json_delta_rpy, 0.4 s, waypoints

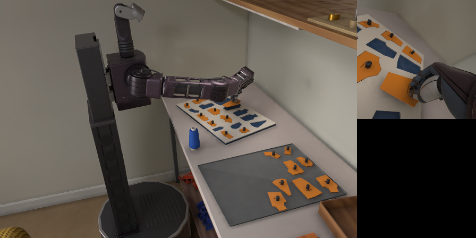R 574 20 56, 0 1 -100, 7 100 1, 3, tips 13 32 104, 20 48 106, 5 46 105, -9 35 47, -18 35 43. Base. Camera -91 -1298 782, 22 84 -49, 95 -30 -8

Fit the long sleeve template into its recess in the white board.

{"arm": {"position": {"x": 7.8, "y": 13.1, "z": -9.1}, "rotation": {"roll": -0.1, "pitch": -0.2, "yaw": 1.7}, "grip": 0.00, "thumb": {"thumb_x": 2.0, "thumb_y": 9.0, "thumb_z": -3.0}, "index": {"index_x": -2.0, "index_y": -7.0, "index_z": -3.0}, "middle": {"middle_x": -0.1, "middle_y": -3.8, "middle_z": -1.8}, "ring": {"ring_x": -0.2, "ring_y": 0.2, "ring_z": -0.3}, "little": {"little_x": 0.4, "little_y": -0.4, "little_z": 0.3}}}
